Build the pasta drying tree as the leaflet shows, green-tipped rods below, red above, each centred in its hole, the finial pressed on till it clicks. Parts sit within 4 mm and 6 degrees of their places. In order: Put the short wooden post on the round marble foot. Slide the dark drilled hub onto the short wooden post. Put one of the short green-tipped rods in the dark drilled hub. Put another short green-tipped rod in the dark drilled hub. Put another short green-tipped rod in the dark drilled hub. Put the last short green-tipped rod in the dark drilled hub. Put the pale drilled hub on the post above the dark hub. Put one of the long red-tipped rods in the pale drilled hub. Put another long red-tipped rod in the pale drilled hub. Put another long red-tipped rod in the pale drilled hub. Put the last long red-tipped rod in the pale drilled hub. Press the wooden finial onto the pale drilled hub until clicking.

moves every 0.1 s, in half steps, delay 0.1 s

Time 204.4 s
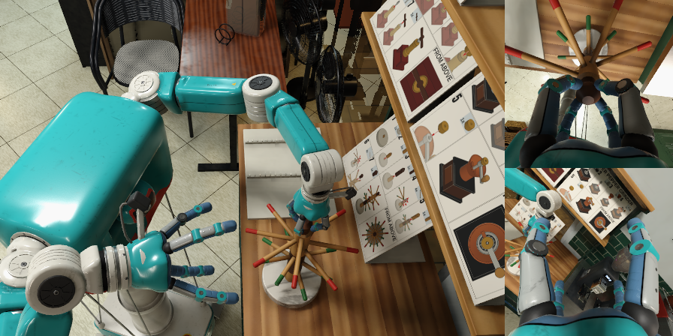C552 R494643323591524533532508406126t500427623i572500623m500572623r428500623e422682261 L539721381497600499584502445030t500520623i521500622m500477622r478500622e511682447

L498500499
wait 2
Lt500488494i482500492m500517492r518500492
Lt500496498i494500498m500506498r506500498
Lt500501500i501500500m500499500r499500500
Lt500502500i502500500m500498500r498500500
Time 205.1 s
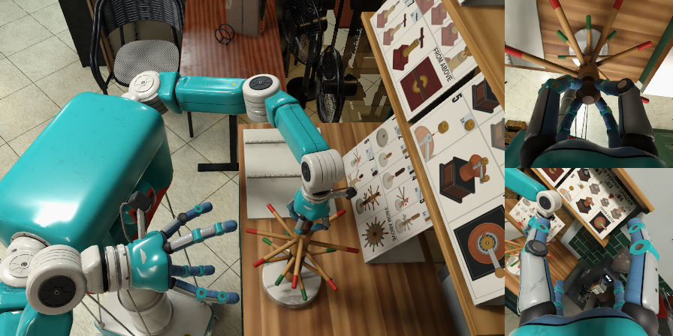C552 R493643323591524533532508406126t500427623i572500623m500572623r428500623e422682261 L539721381497600499584502445032t500521623i523500622m500476622r477500623e511682446

Lt500503500i503500500m500497500r497500500
Lt500504500i504500500m500496500r496500500
Lt500510500i509500500m500491500r491500500
hold
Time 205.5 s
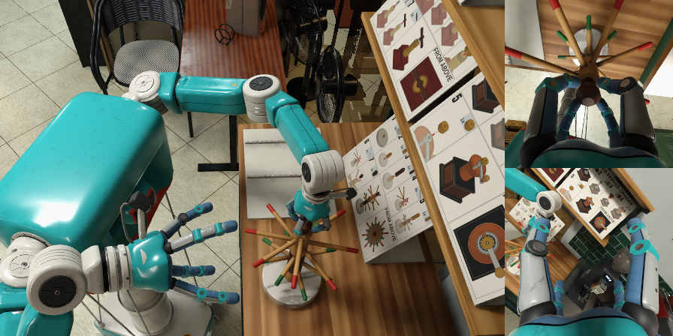C552 R494643323591524533532508406126t500427623i572500623m500572623r428500623e422682261 L539722381497600499584502445043t500527623i527500623m500471622r472500623e511682446

Lm500496500
Li503500501m500499501
hold
Lt500501500
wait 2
L497494501
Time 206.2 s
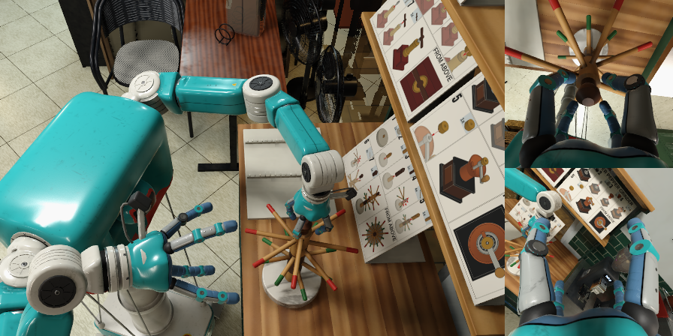C552 R494643323591524533532508406126t500427623i572500623m500572623r428500623e422682261 L539722381497600499584502445053t500533623i534500623m500467623r467500623e511682446

L497476501
L494456504498500499500
L477450518495500496500e500470529
L459454532493500490500
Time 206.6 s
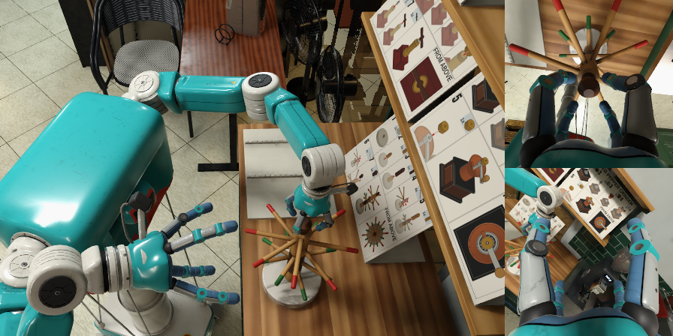C552 R494643323591524533532508406126t500427623i572500623m500572623r428500623e422682261 L537715382498600497584500445053t500534623i534500623m500467623r467500623e511678449

L446462546492500488500
L438466551491500487500
L435470552488500488500
L438472549490500489500
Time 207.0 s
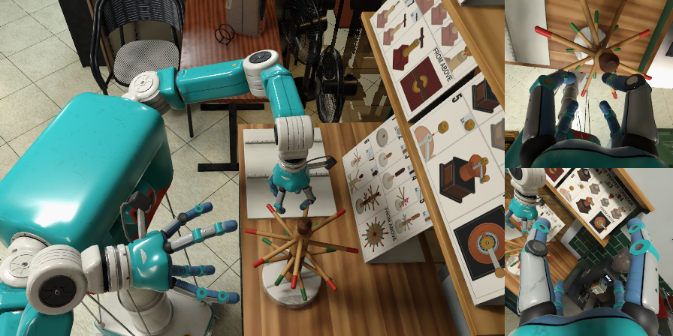C552 R494643323591524533532508406126t500427623i572500623m500572623r428500623e422682261 L525708392508599490583488446053t500534623i534500623m500467623r467500623e511675467

L451476540493500490500
L463482527494500493500
L480490515
hold
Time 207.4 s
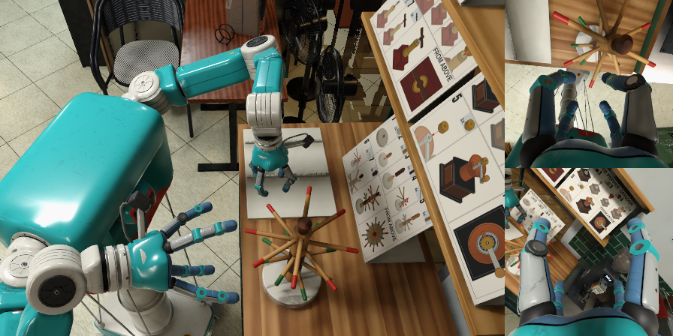C552 R493643323591524533532508406126t500427623i572500623m500572623r428500623e422682261 L517704398513598485582481446053t500534623i534500623m500467623r467500623e510673475

hold
L498498499
hold
hold
